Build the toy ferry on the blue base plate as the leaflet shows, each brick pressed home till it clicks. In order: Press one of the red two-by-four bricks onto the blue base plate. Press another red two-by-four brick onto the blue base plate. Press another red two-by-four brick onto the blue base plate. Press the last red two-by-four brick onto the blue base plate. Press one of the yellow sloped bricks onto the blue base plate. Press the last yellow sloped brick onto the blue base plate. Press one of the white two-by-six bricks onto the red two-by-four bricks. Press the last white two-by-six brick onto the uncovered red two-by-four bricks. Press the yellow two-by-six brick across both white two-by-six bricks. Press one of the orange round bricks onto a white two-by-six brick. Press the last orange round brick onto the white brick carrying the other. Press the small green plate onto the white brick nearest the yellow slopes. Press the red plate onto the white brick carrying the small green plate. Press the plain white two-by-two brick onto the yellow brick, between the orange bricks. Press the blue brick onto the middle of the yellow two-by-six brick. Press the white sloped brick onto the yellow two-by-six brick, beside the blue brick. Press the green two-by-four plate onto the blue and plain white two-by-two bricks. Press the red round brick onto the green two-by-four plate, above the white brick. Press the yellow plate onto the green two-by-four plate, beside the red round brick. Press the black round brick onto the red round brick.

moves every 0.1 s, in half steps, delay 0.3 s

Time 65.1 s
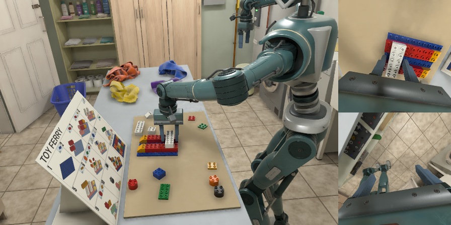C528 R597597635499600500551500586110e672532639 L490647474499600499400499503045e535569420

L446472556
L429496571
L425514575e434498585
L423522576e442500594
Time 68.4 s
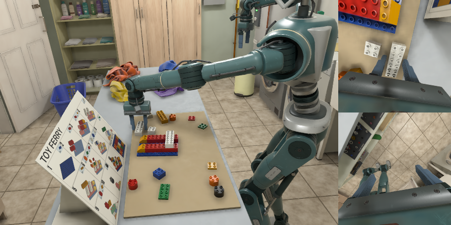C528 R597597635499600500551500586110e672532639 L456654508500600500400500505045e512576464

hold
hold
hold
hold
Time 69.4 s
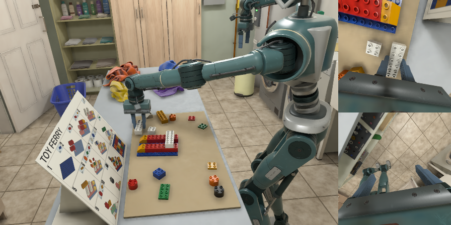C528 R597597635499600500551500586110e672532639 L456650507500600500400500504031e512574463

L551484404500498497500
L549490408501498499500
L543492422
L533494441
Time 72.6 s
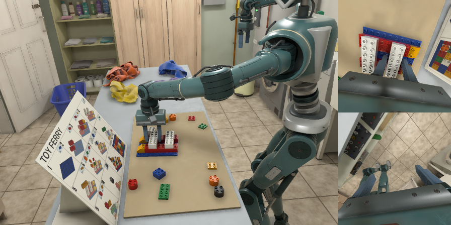C528 R597597635499600500551500586110e672532639 L474647474501600500400501503044e528569428

L501458510
L503458540500494500500
L509470573500486500500
L511490597500482500500
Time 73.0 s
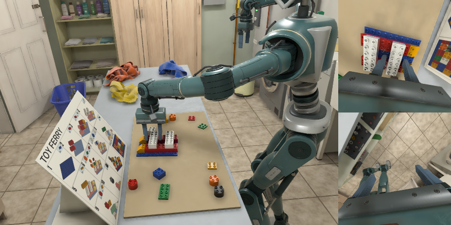C528 R597597635499600500551500586110e672532639 L474645474501600500400501503045e528569428

L512508604500482500500e458498561
L512518607500480500500e459498571
L512520607500480500500
L512520607500480500500
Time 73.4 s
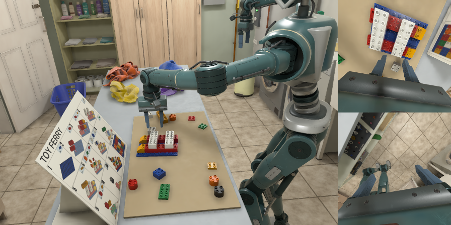C528 R597597635499600500551500586110e672532639 L475639487500600500400500495045e524568434

L511518605500480500500
L511516600500482500500
L510514590501484501500
L509512570501488501500
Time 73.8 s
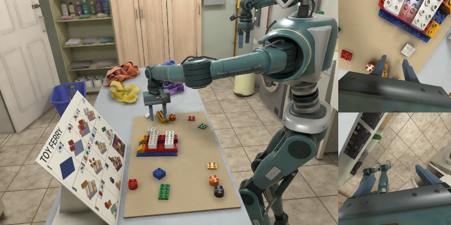C528 R597597635499600500551500586110e672532639 L478643513500600499402500479045e516568450

L504510550500492500500
L503504527501496499500
hold
L500500500
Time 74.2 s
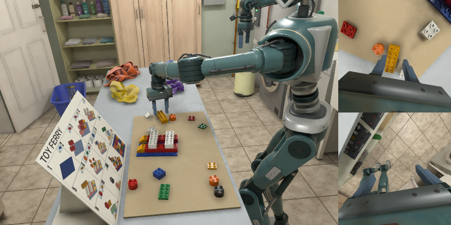C528 R597597635499600500551500586110e672532639 L479646530500600499405500469045e512571465

hold
L500502500
L501508499
L501518499
L501528499
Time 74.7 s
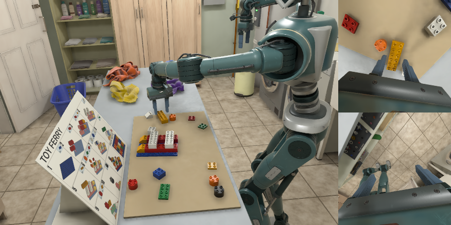C528 R597597635499600500551500586110e672532639 L480647532500600500405500468045e512571468

L500530500
L500522500
L500514500
hold
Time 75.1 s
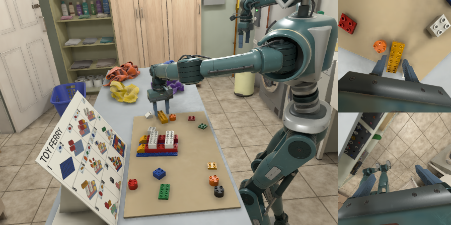C528 R597597635499600500551500586110e672532639 L480649532501600500405501468045e512573469

L500502500
L500500500499500501476
hold
hold
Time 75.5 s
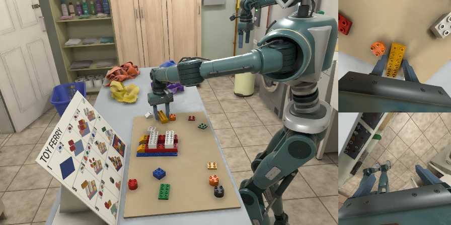C528 R597597635499600500551500586110e672532639 L480654532501600500405501468045e512575469

hold
L500496500
L500480494e501482489
L501462486501496499500
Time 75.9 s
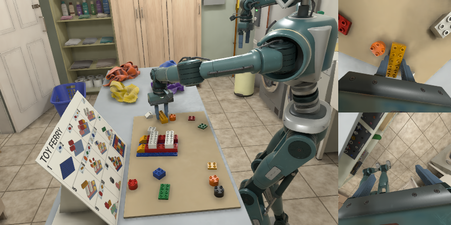C528 R597597635499600500551500586110e672532639 L480654532500600499405500468031e512575470

L502458472500486500500
L501466459500474500500
L500476449500466500500
L502480442500462500500
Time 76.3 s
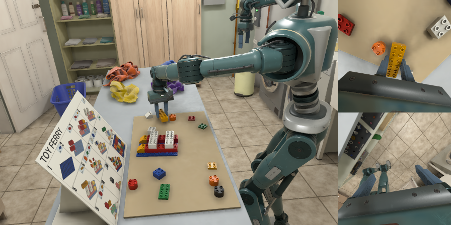C528 R597597635499600500551500586110e672532639 L480650531500600500406500467031e512572468

L502482439500462500500
L502484439499464499500
L501486441500464497500
L501486441500464500500
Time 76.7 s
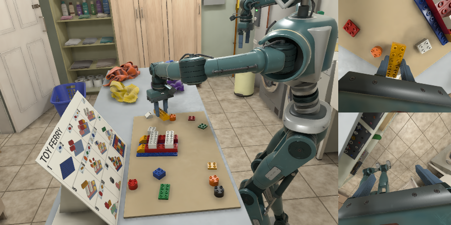C528 R597597635499600500551500586110e672532639 L480644521499600500416500446031e513569457

L502486439500464500500
L502486439500464500500
L502488439499464499500
L501488441499464499500
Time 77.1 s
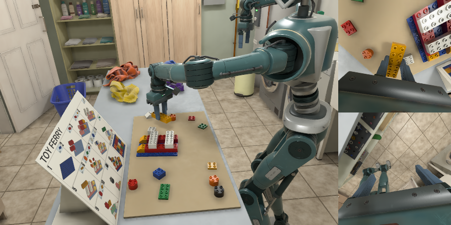C528 R597597635499600500551500586110e672532639 L481640508500600500433500426031e517567446

L502486439500462500500
L502486439500462500500
L502488439500464500500
L501492441499466499500
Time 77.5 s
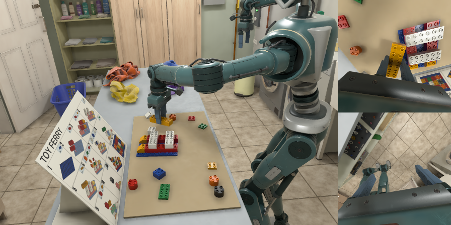C528 R597597635499600500551500586110e672532639 L481638497500600500452500412031e523567435

L502498445499468499500
L501506451500470500500
L501516462500480500500
L500524476500490500500
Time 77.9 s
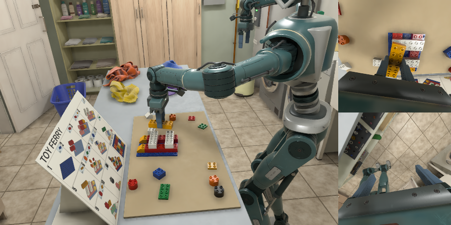C528 R597597635499600500551500586110e672532639 L482635482500600500480500402031e529567426

L499518487500496500500
L499508496
hold
L501500501
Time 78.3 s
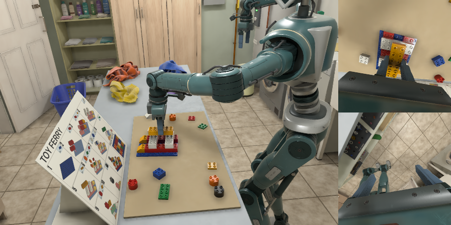C528 R597597635499600500551500586110e672532639 L482638474500600500496500400031e533568422

L501500501
L501504501503500503500
L501508501505500506500
L503510500
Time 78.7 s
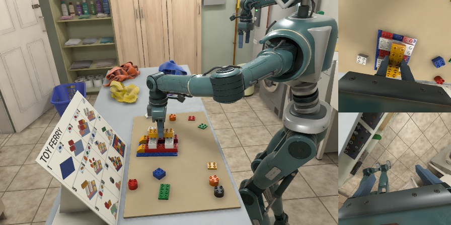C528 R597597635499600500551500586110e672532639 L482639474500600500496500400031e533568422

L500512500
L496508504
L494504508
L495506507497500497500
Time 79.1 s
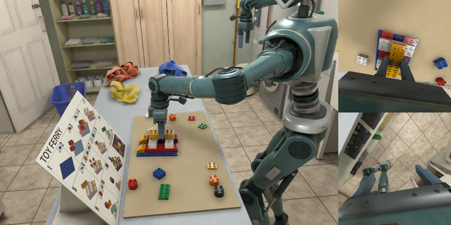C528 R597597635499600500551500586110e672532639 L483640474497600502496502400031e535568421

L497508503495500494500
L499518501
L500530500
L500534497e493500507
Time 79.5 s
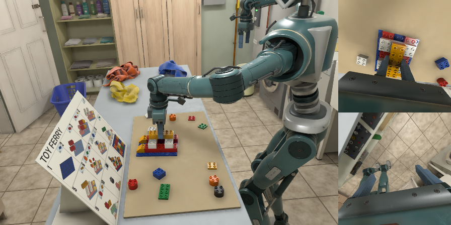C528 R597597635499600500551500586110e672532639 L482641475499600501496501400031e533569422

hold
L501514499
L500502500
L500500500
